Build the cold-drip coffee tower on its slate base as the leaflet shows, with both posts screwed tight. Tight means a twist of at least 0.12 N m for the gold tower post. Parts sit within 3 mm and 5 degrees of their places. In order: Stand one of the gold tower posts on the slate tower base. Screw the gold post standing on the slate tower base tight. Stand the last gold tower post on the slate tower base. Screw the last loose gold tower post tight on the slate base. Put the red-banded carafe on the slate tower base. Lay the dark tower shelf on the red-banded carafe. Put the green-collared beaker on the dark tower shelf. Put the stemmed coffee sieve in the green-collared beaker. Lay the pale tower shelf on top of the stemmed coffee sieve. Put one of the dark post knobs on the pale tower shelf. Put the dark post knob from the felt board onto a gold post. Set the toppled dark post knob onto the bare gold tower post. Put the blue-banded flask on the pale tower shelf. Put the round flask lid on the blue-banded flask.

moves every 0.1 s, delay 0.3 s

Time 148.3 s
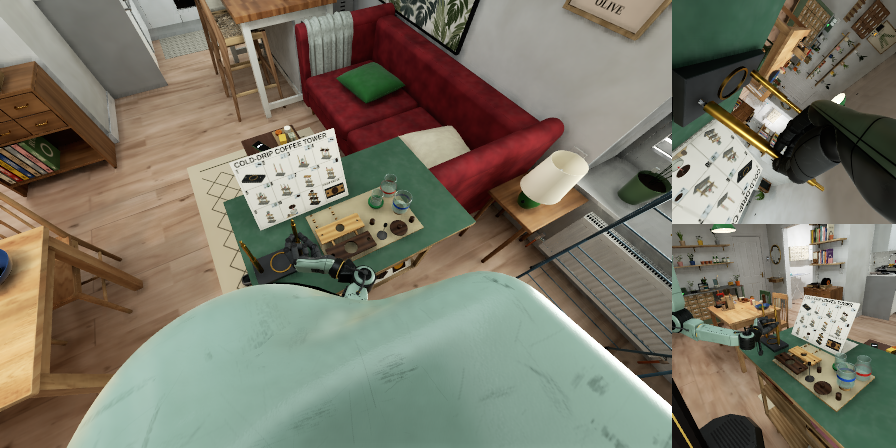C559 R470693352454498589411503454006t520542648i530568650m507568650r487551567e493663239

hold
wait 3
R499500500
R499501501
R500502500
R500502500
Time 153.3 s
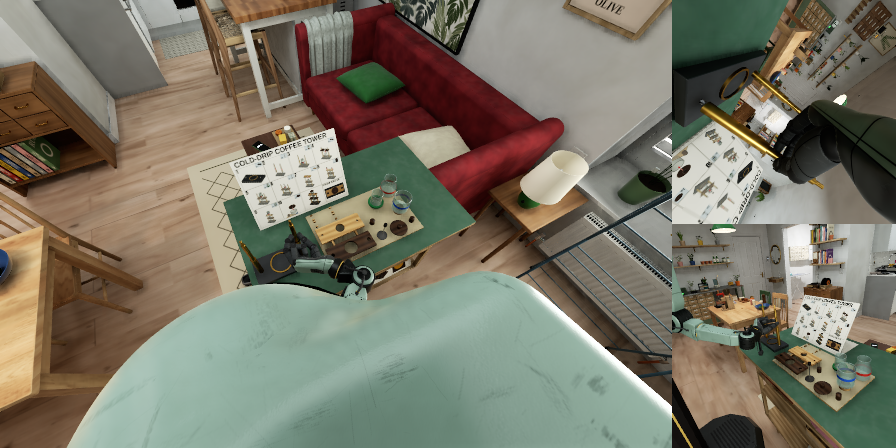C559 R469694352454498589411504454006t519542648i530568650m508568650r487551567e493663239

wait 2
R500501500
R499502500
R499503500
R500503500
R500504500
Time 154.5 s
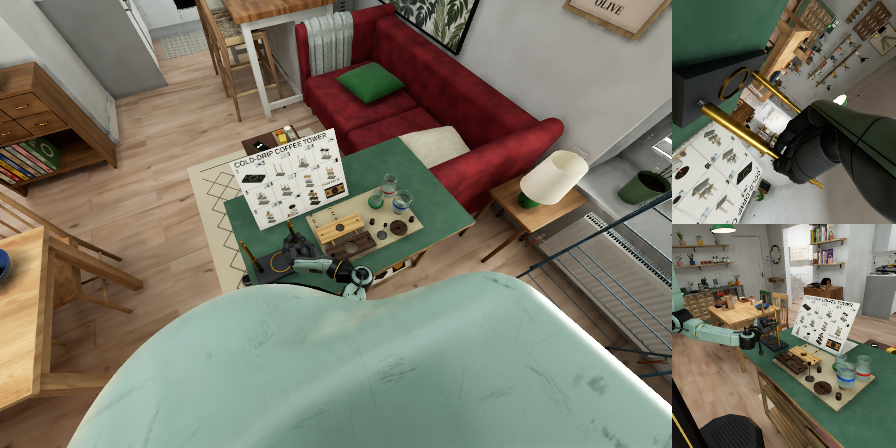C559 R468694352454498589411504454006t518542648i530568650m508568650r487551567e493663239

hold
R501499500500500501500
R502498500
R503499500500500502500
R503499499500500503500
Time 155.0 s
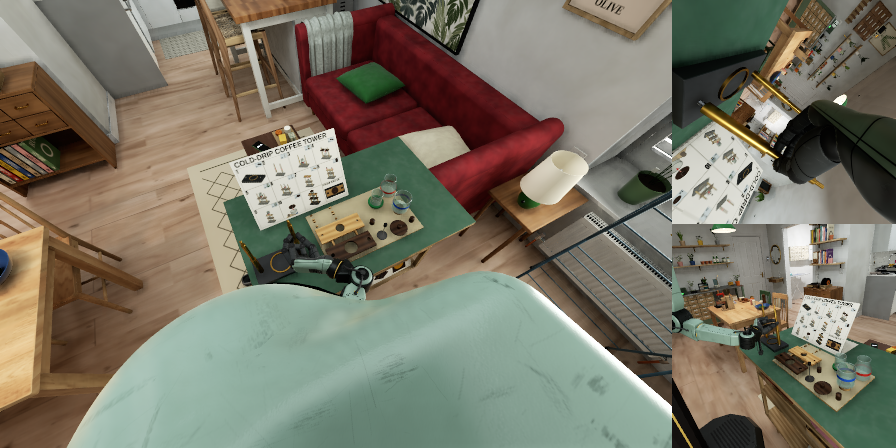C559 R468694352454498589411503454006t518542648i530568650m508568650r487551567e493663239

R503499499
R502499500501500502500
R501500500
hold
hold
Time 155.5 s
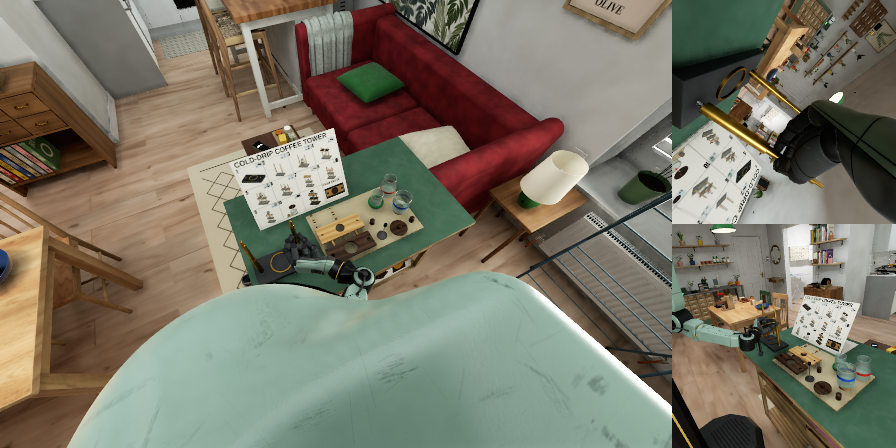C559 R470693352454496589411500454006t518542648i530568650m508568650r487551567e493663240

hold
R500500499
hold
hold
hold
R499499500
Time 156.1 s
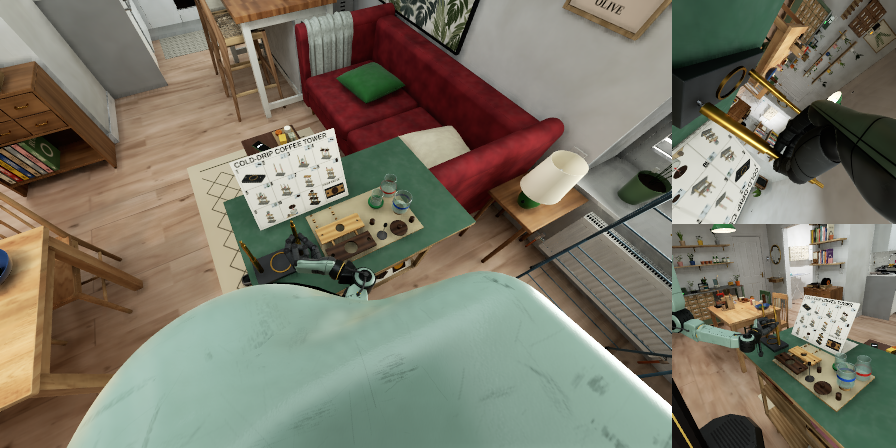C559 R470694351454495589411499454006t518542648i530568650m508568650r487551567e493663240

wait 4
R499500499t505532486
R499501499
R500502500
R500502500
R500503500
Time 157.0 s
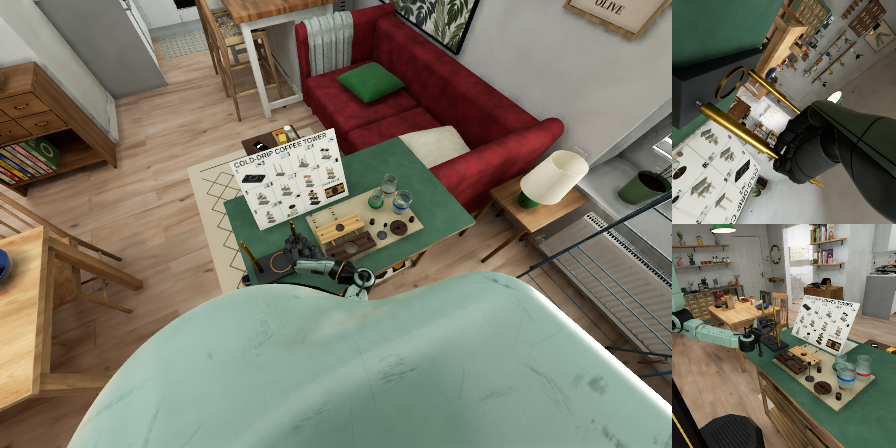C559 R469694351454495589411499454006t519542648i530568650m508568650r487551567e493663239

R500504500
R500500500
hold
hold
hold
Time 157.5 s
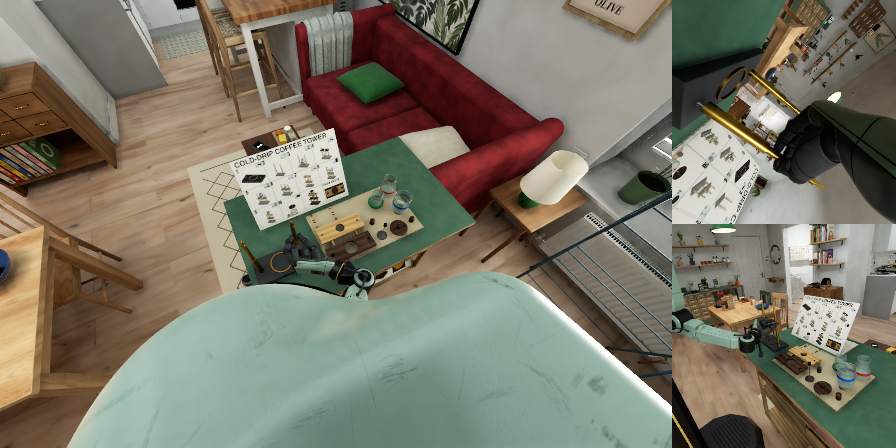C559 R469694351454495589411499454006t519542648i530568650m508568650r487551567e493663240

hold
hold
R500500501
R500500502
hold
R500500501
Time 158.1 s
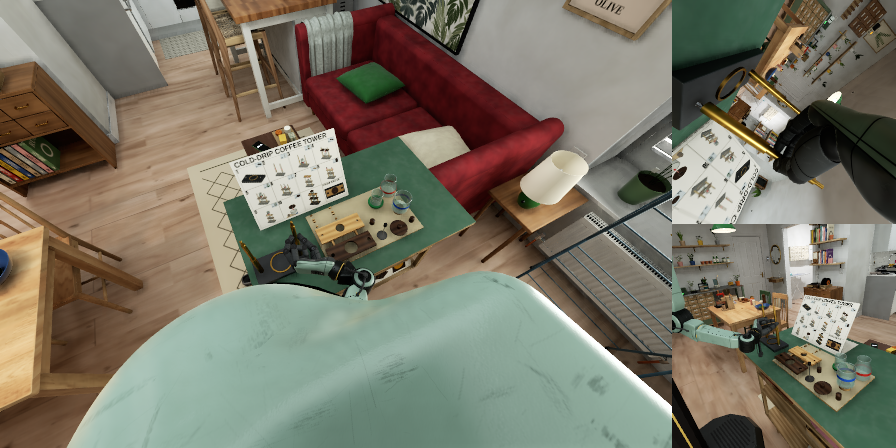C559 R469694351454495589411499454006t519542648i530568650m508568650r487551567e493663240

hold
R501500499
R502500498
hold
hold
R500500501
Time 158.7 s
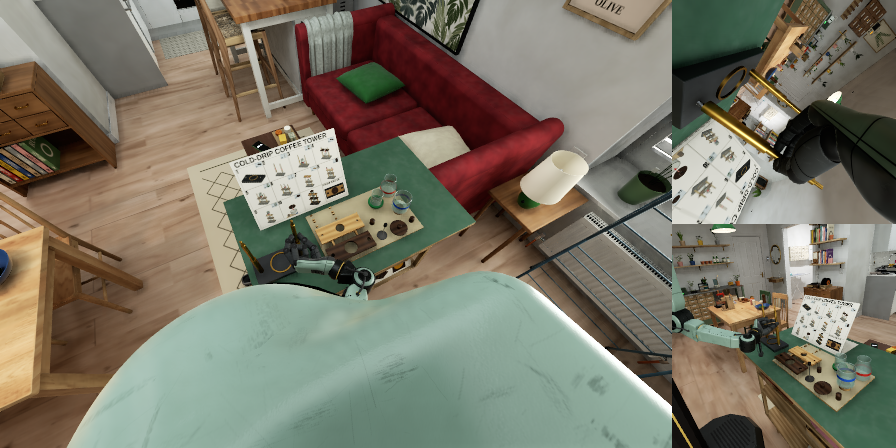C559 R470694351454495589411499454006t519542648i530568650m508568650r487551567e493663240

R499500503
hold
hold
R501500499
R502501498
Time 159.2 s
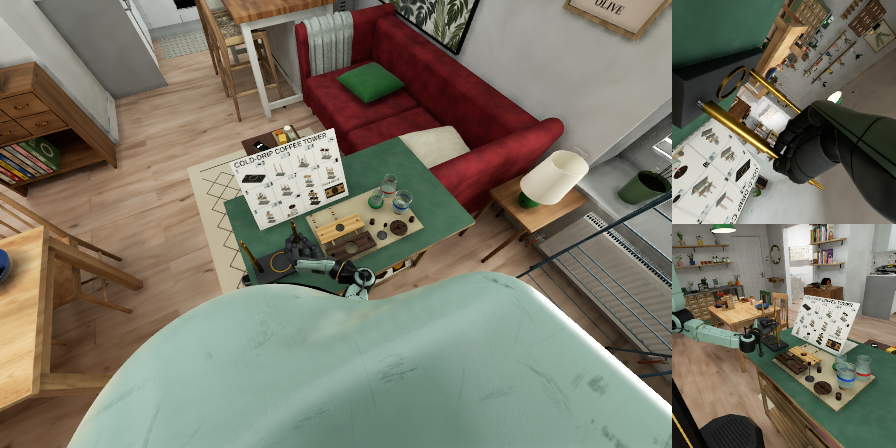C559 R470694352454495589411499454006t519542648i530568650m508568650r487551567e493664240

R502501498
R501500500
R500500502
R499500503
R499501502
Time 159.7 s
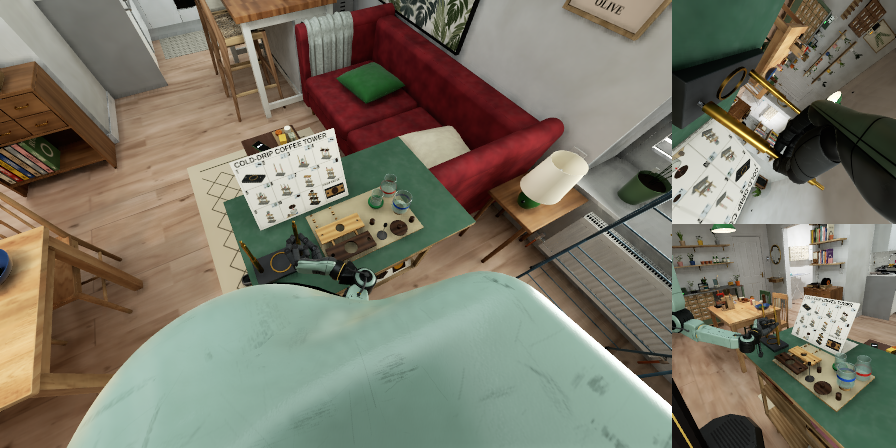C559 R470694352454495589411499454006t519542648i530568650m508568650r487551567e493663240

R500501500
R501500499
R502500498
hold
hold
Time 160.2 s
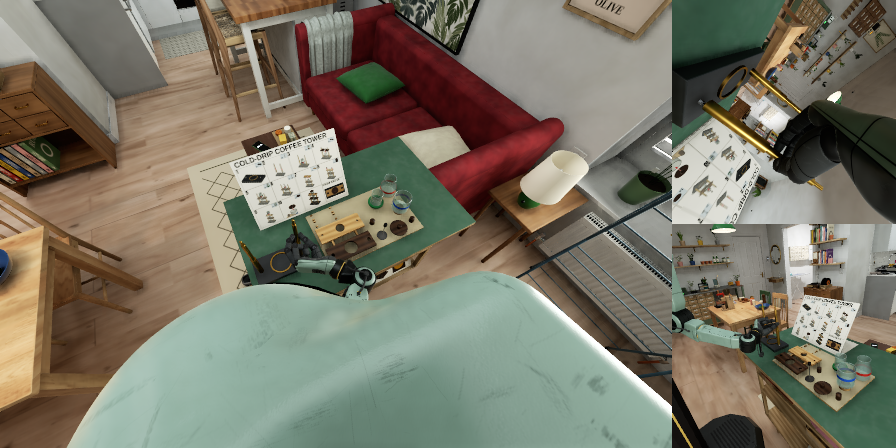C559 R470694352454495589411499454006t519542648i530568650m508568650r487551567e493664241

R500500501
R499500501
R498501500
hold
hold
hold
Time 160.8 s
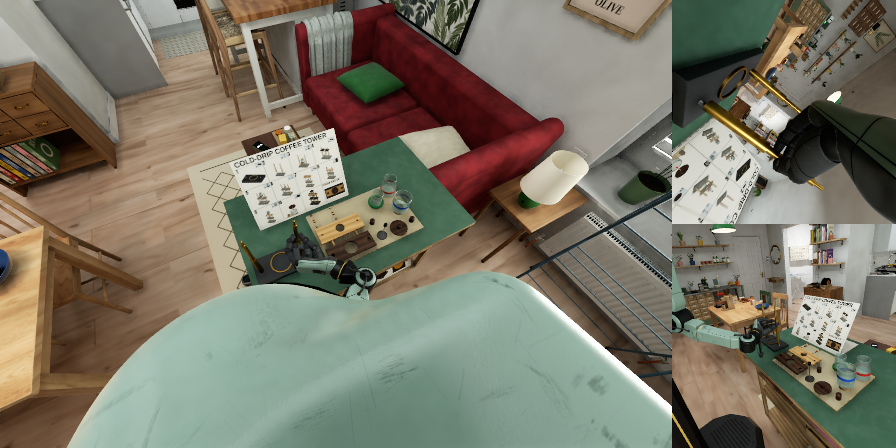C559 R470694352454495589411499454006t519542648i530568650m508568650r487551567e493663240

R500499501
hold
R501499501
R502499501
hold
hold
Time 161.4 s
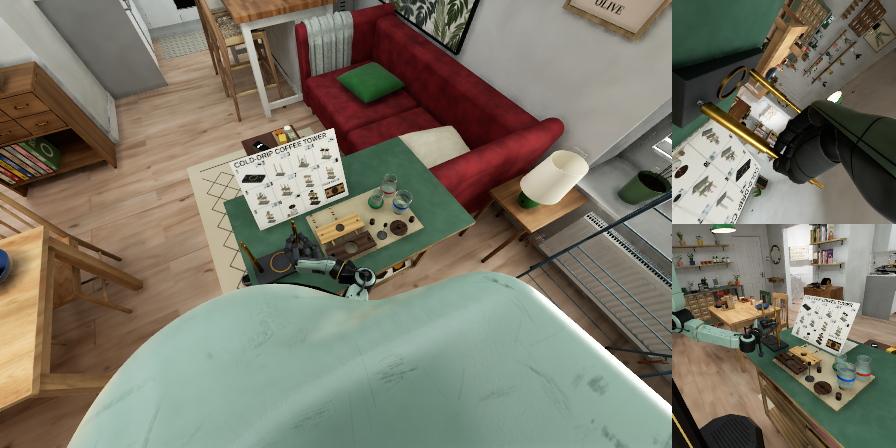C559 R470694352454495589411499454006t519542648i530568650m508568650r487551567e493663240

hold
R499499499
hold
R499499499
hold
hold
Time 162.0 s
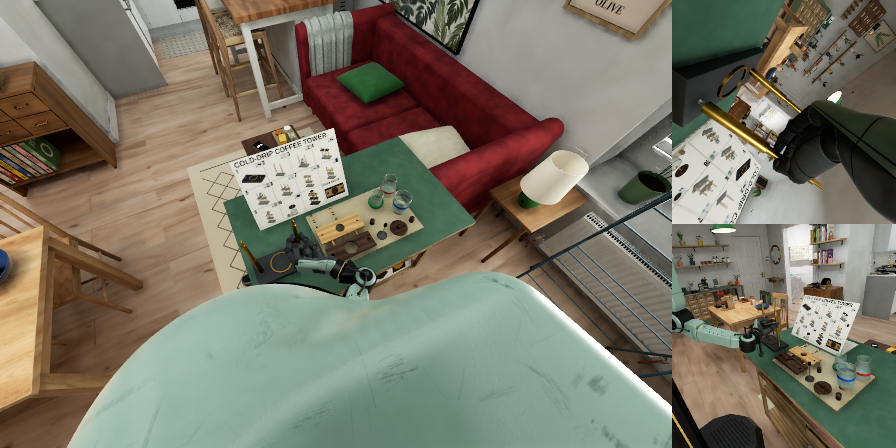C559 R470693352454495589411499454006t519542648i530568650m508568650r487551567e493663240

hold
R500502500
R500503500
hold
hold
R498501503497500498500
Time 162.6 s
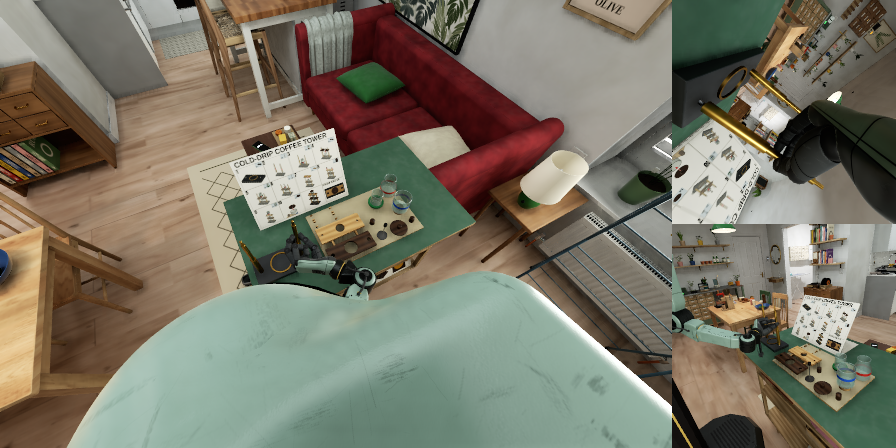C559 R470694352454495589411500454006t519542648i530568650m508568650r487551567e493664240

R496500506495500497500
R493500505496500495500
R492501501498500493500
R494502496502500495500
R497503491506500498500
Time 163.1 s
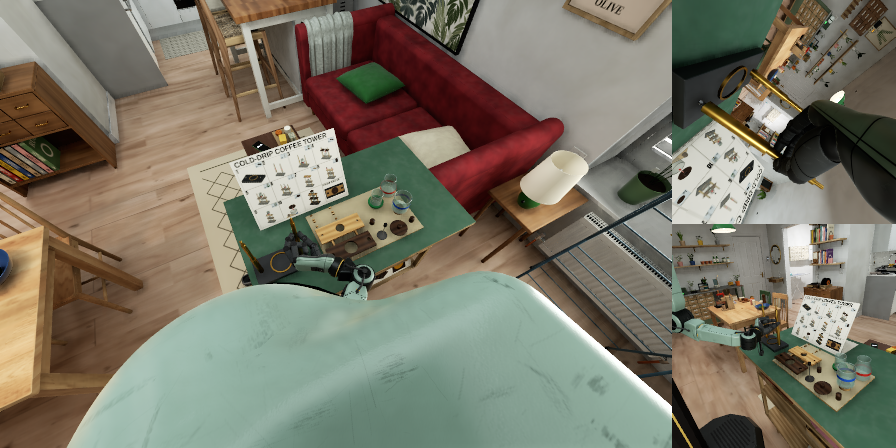C559 R469694354454500589411500454006t519542648i530568650m508568650r487551567e493664241

R501504490508500500500
R504504491508499503500
R507504493506499506500
R509504496503500507500
R510503500500500508500
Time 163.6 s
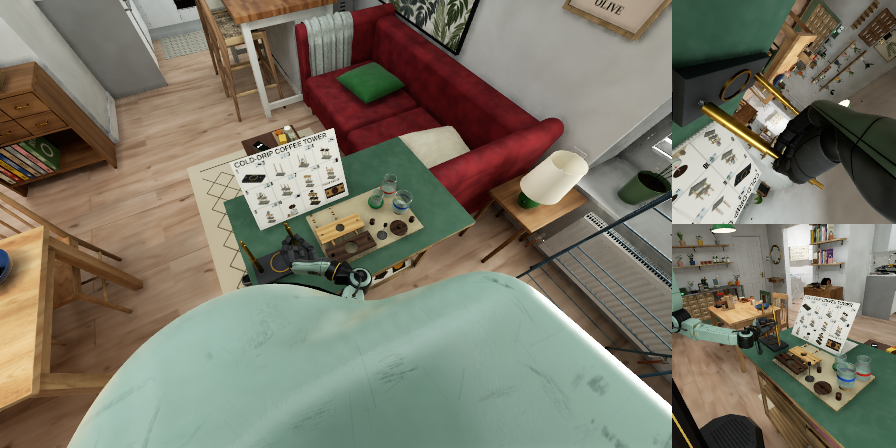C559 R468694350453493588412508454006t519542648i530568650m508568650r487551567e492663237

R510502503498500508500
R509498506496500506500
R506498508493500505500
R503498509492500502500
R500497510492500499500
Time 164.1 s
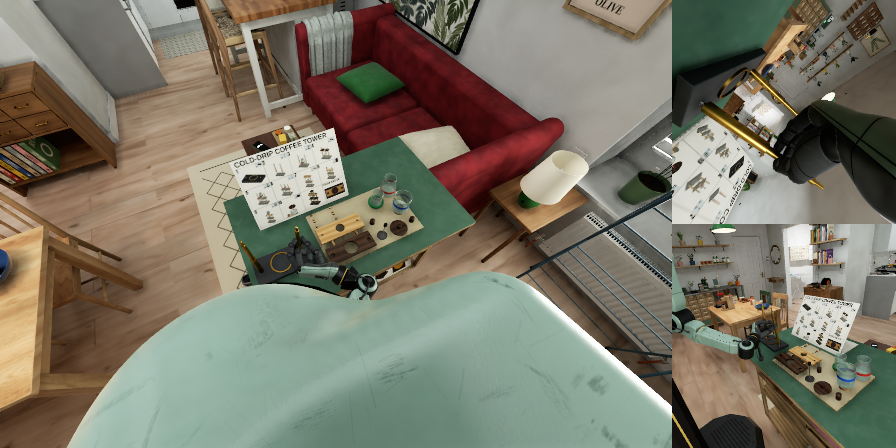C559 R473695350455487588411496454006t519542648i530568650m508568650r487551567e494664242

R496497509493500497500
R492498507494499494500
R491498504496499492500
R491498500499500492500
R494499495504500495500
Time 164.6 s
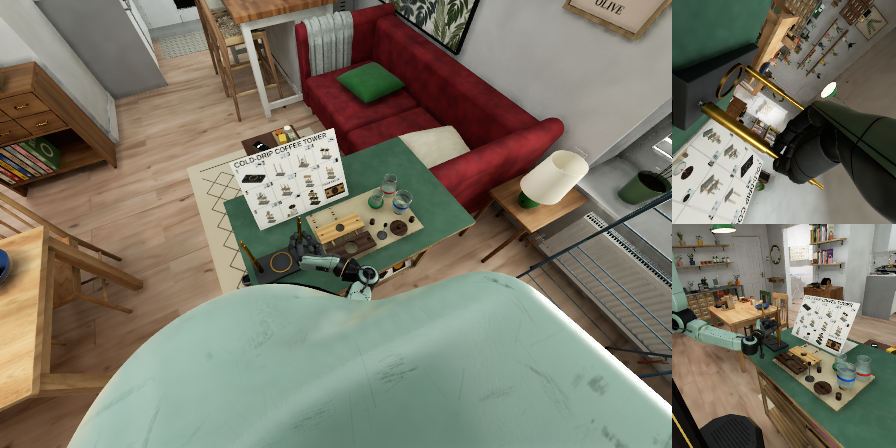C559 R472694355454501589411492454006t519542648i530568650m508568650r487551567e495664243

R498500492507500499500
R502502492506500502500
R504501494505500503500
R503500497
hold
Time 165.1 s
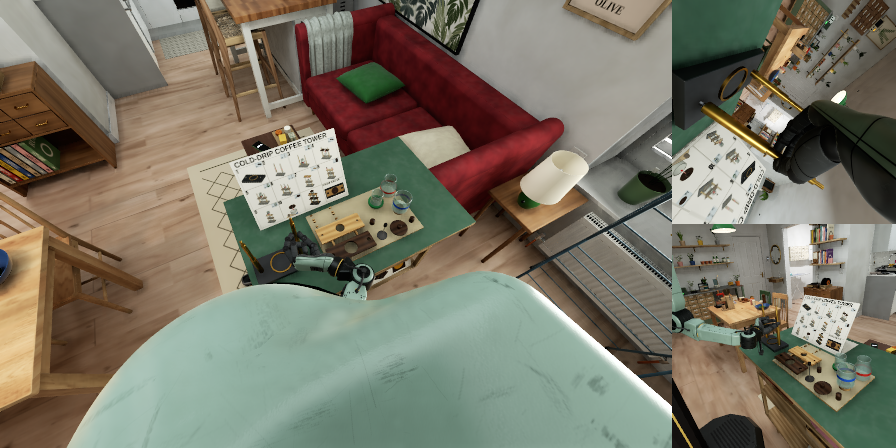C559 R469694353454499589411500454006t519542648i530568650m508568650r487551567e493663240

R500500500
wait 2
R500501501500500501500
hold
R499502500
R499503500
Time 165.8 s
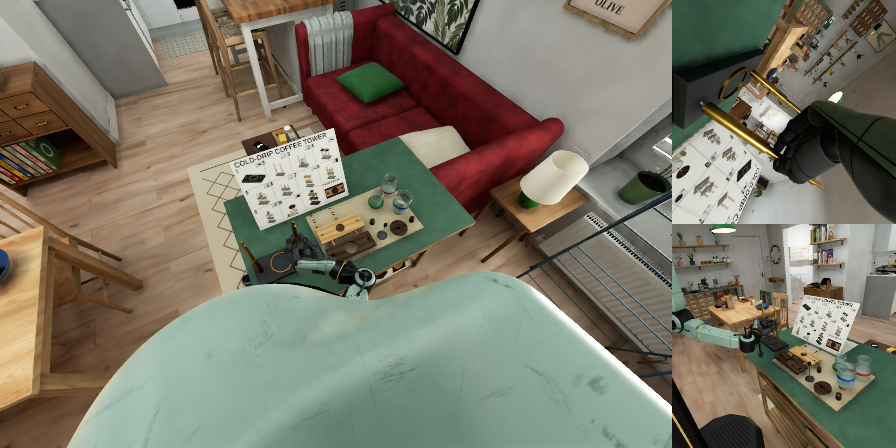C559 R470694352454496589411500454006t519542648i530568650m508568650r487551567e493663240

hold
R500501500
hold
hold
Rt501516495i498490497m500492497
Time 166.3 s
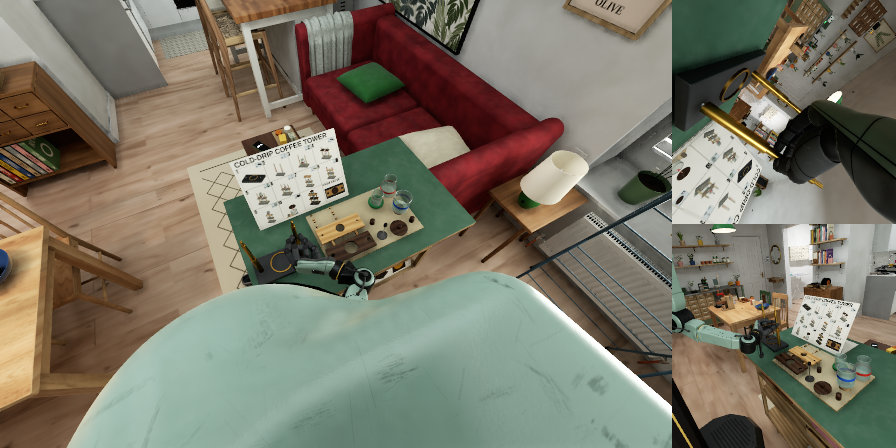C559 R470695352454495589411499454006t519543648i530568650m508568650r487551567e494664241

Rt500499500i500499500m500499500
Ri500501500m500501500
R501501499
Rt500500499i500501499m500501499
hold
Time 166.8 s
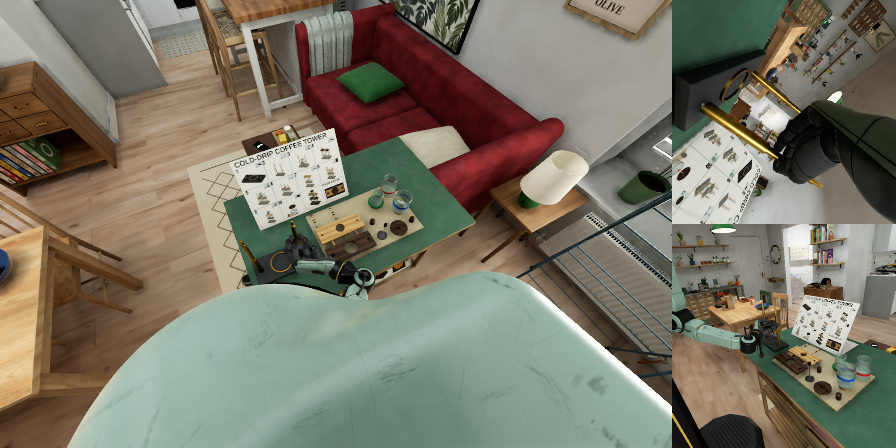C559 R470696352454495589411499454010t519540649i531569650m508570651r487551567e494664241

Rt500495500i500505500m500505500r500500501
Rt500492501i500509500m500509500r500498506
Rt501492501i500509501m500509500r500499506
Ri500506500r500499506
Rr500499506
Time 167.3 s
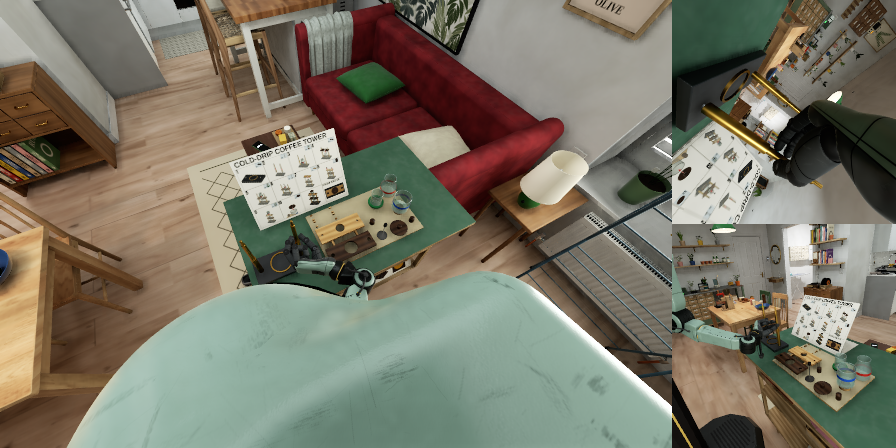C559 R470696352454495589411499454019t519537648i531575650m508575650r487551569e494664241

Rt500499500r500499505
Rr500499504
hold
R501500498
R504499493
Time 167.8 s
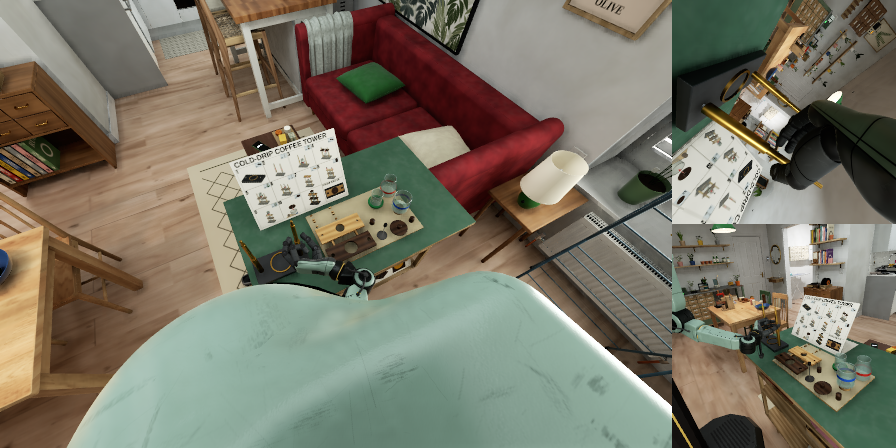C559 R470696352454495589411499454030t520532649i531581650m508581650r487549579e493664241

R506498488
R507496486
R507494486
R507492486
R505494490
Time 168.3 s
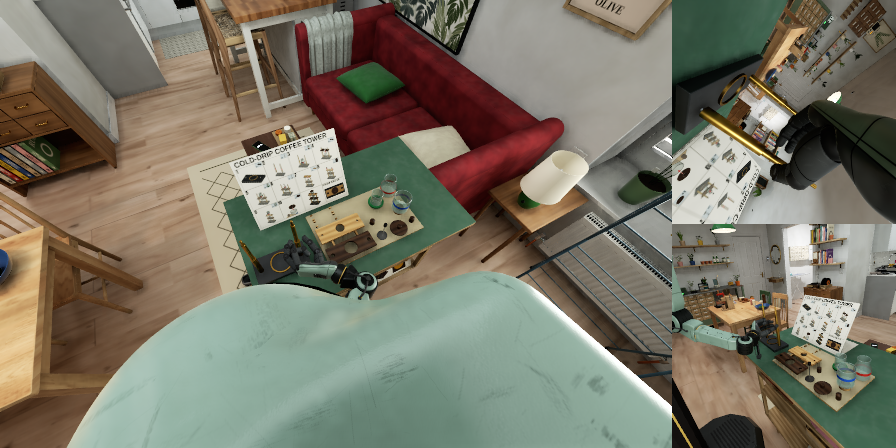C559 R472695347454496589411499454030t520532649i531581650m508581650r487548579e492663238

R502497496
hold
hold
hold
Rt500499500i500502501m500499499
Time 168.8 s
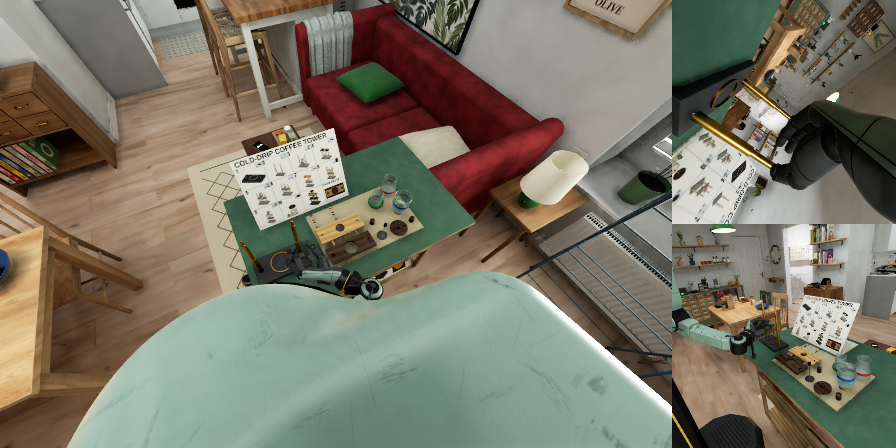C559 R474692343454496589411499454030t520532649i531581650m508581650r487548579e489663235

Rt500489502i499513503m499490493
Rt499474503i496526503m499475472
Rt500463500i492533500m499475455
Rt501467496i494529496m502486453
Ri493518495m501496474
Rm501498490
Rm500500494
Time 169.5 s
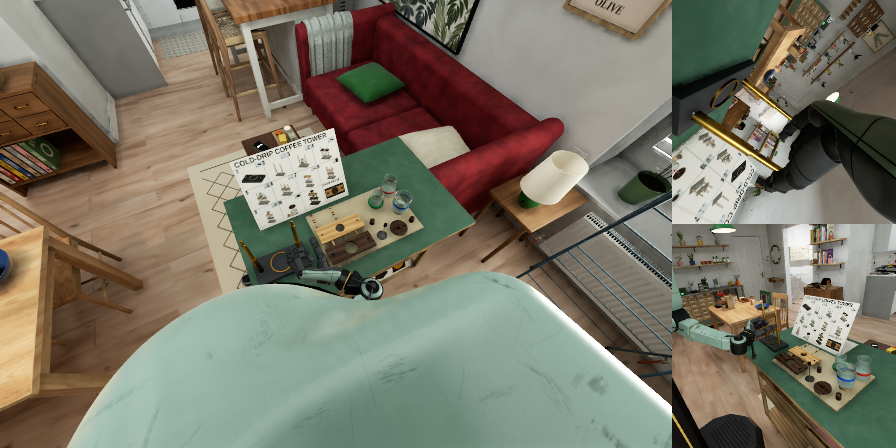C559 R474692343454495589411499454064t519500651i525613652m507553611r487548579e489663235

hold
Rm500501497
Ri500503499
hold
hold
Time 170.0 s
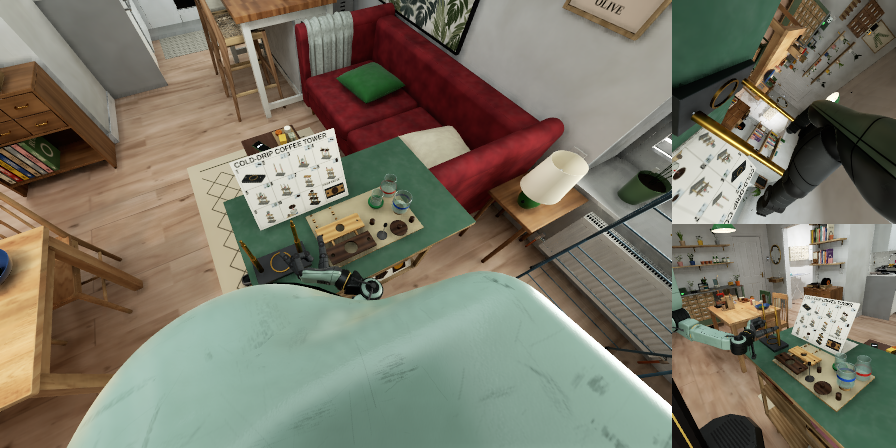C559 R474692343454495589411499454082t520487647i520623649m508553590r487548579e489663235

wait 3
R506497501500504501500t500509502i500496501
R513493503501508502500t500513502i500493501
R519488506502512503500t500514501i500491500
R523485507502515504500t499512500i499493499
R526482508503517505500t499510499i500495498
R528478511504517506500t500510500i500495499
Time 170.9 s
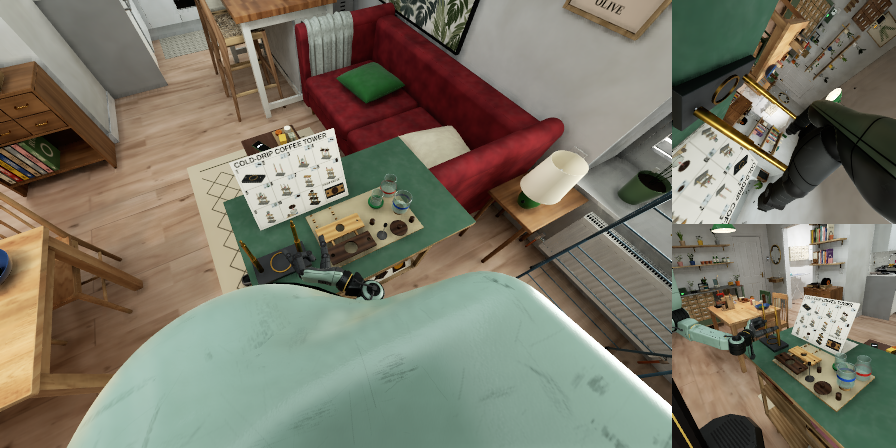C559 R479690344462494592408498462067t520497649i520615651m508553590r487548579e487662233

R528475511504517506500t500510500i500493500
R528473512504518507500t500511500i500491500
R528471512504517508500t500510500i500489500
R527468512505516509500t500509500i500489500
R526466513505516510500t500509500i500489500
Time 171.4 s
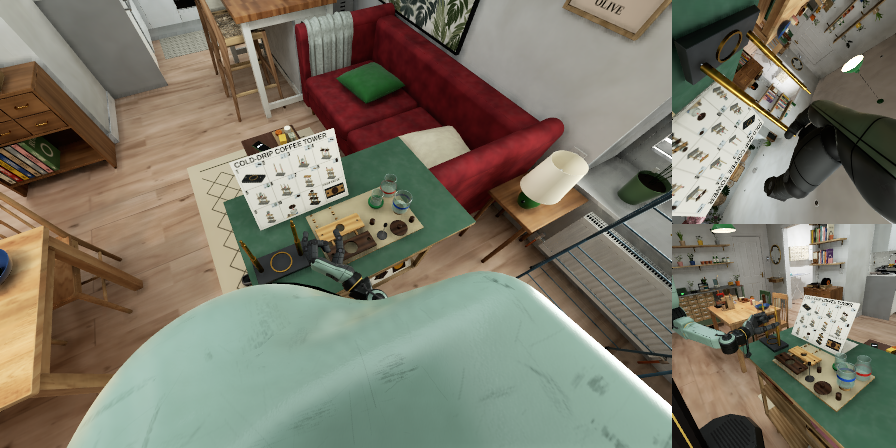C559 R495678350494486599401489492046t520513649i519604650m508553590r487548579e483661228

R525465513505515511500t500509500i500489500
R523464513505514512500t500509500i501489500
R521465513504513513500t500509500i501489500
R519466514503512514500t500501499i500497499
R517467515503510515500t501513497i501486497m500500497r500500498
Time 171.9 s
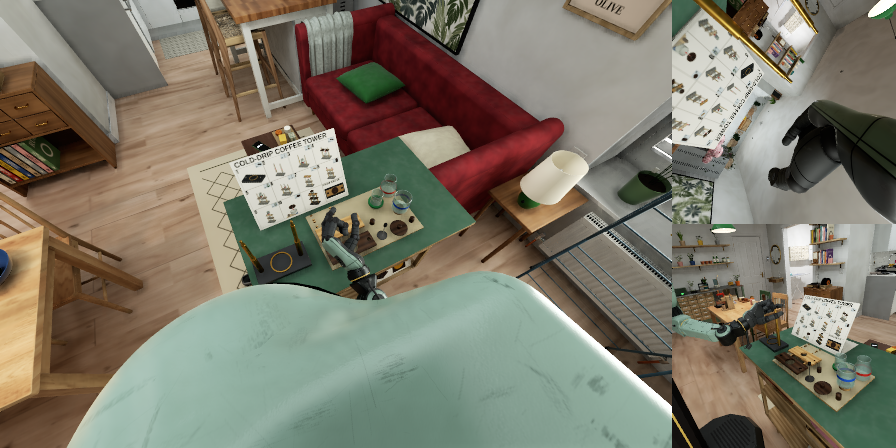C559 R512659358526481595407470519023t519528649i520587650m508553590r487548579e483660225

R514470516502509516500t500501500i500498500m499500500r500500501
R511474517501508517500t500501501m500500501r500500501
R508478517500506517500t500503500i500498500m500500501r500500501
R506482518498505517500t502518495i503483495m500500497r500500497
R503487518496504518500t500499500i500502500m500500501r499500500
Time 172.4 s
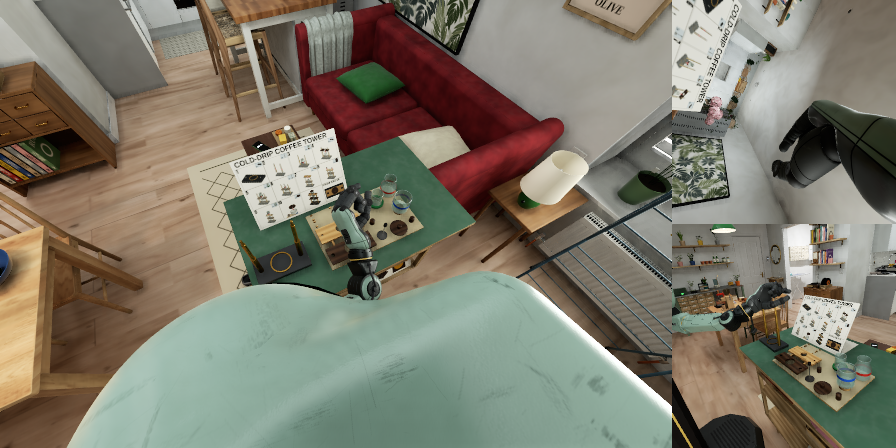C559 R523641366549488586425444535007t520538648i521575649m508552588r487548579e487661225

R500491518495503518500t499493502i499507502m500500501r500500501
R497495517495502517500i498510503
R495497517494502516500
R491501517492500516500
R487504516490499515500
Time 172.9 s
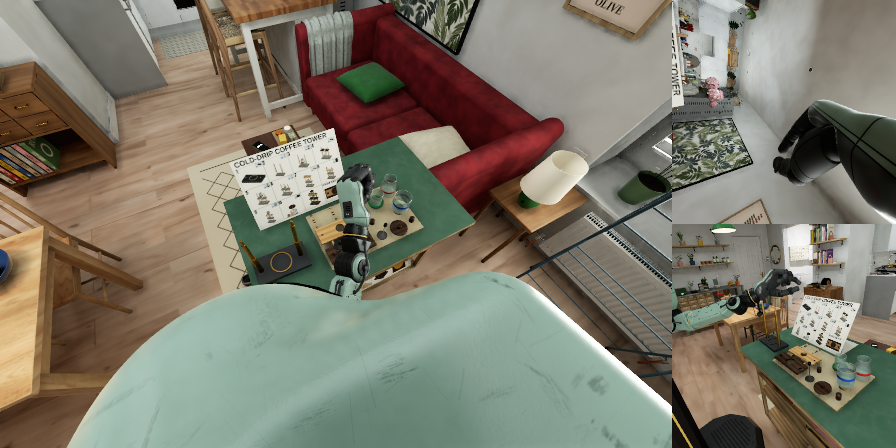C559 R525635376556512582451425545007t520538648i521576649m508552589r486548580e493663232

R484507515489498515500
R482509513489498515500
R479510510488497514500
R477511507487496513500
R475512505486496511500
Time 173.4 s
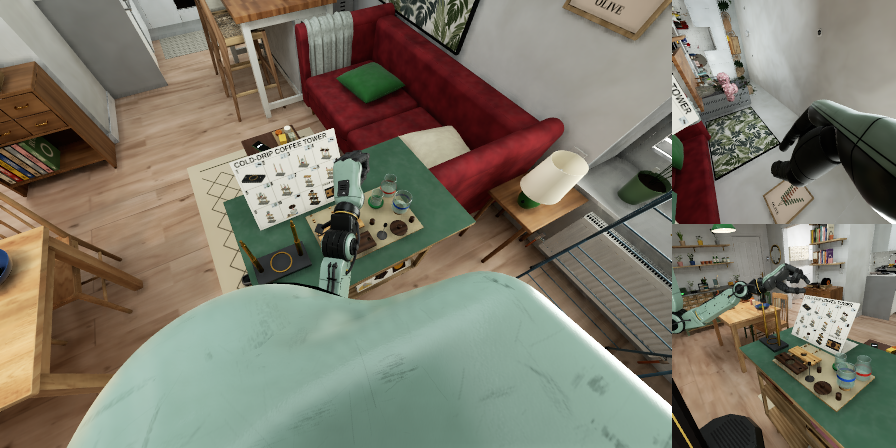C559 R519638384548542577474423558009t519536649i521576650m508553589r487548580e495664242

R473513502486496511500
R472514499485495510500
R471513496485494509500
R471513493485493509500
R470513490484493508500
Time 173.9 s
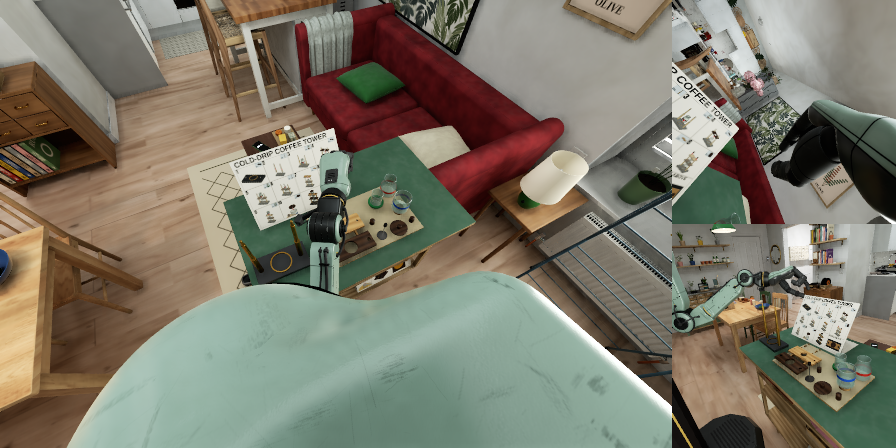C559 R504647387530570565486436576009t519536649i521576650m508553589r487548580e496664251

R471513486483493507500
R472512483483493506500
R473511480483492505500
R474510477484491504500
R476509474484491503500
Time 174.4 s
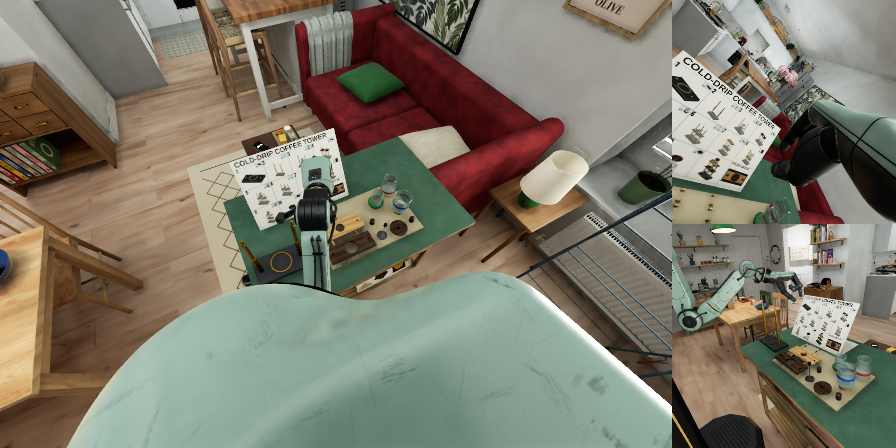C559 R487655380512590543483459590009t519536649i521576650m508553589r487548580e495663258

R477508472483492502500
R480506473484492502500
R484505476486493502500
R489504481489494501500
R493502486492496500500
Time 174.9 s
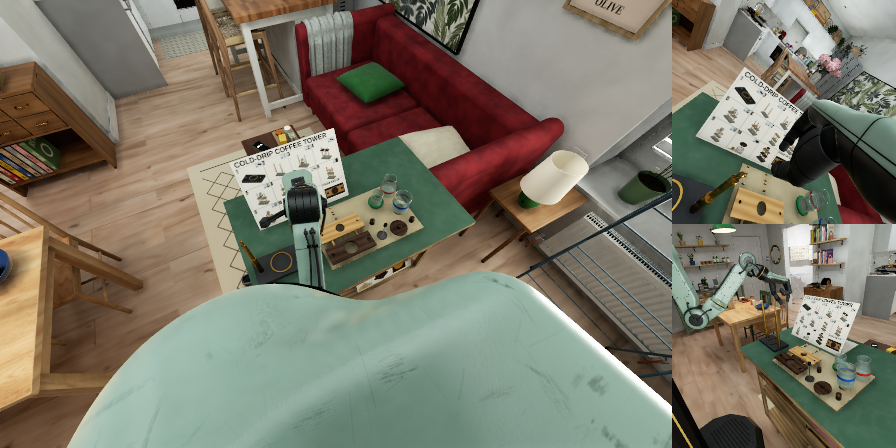C559 R472661364502599515470487594009t519536649i521576650m508553589r487548580e494662264

R496501492496498500500
hold
hold
hold
R501508500
